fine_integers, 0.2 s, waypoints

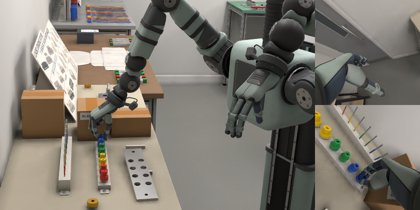R 476 -308 47, 0 0 -100, 95 -30 0, 8, tips 13 26 104, 21 47 106, 5 46 105, -9 35 49. L 470 382 330, 0 0 -100, -97 -23 1, 81, tips 13 10 103, 18 -89 104, 3 -89 105, -11 -90 102. Base. Camera 1155 1148 718, -49 -80 -33, -86 51 4
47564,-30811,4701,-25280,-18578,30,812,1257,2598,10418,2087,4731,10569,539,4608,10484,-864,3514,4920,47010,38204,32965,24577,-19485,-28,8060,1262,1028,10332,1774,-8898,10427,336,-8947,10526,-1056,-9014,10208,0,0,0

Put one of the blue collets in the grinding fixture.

47557,-30805,4669,-25269,-18580,22,0,1371,3220,10260,1937,4168,10375,517,4491,10424,-864,3516,4911,47009,38202,32967,24575,-19485,-24,8060,1261,1028,10332,1774,-8898,10428,336,-8947,10526,-1056,-9014,10208,-21,-14,0
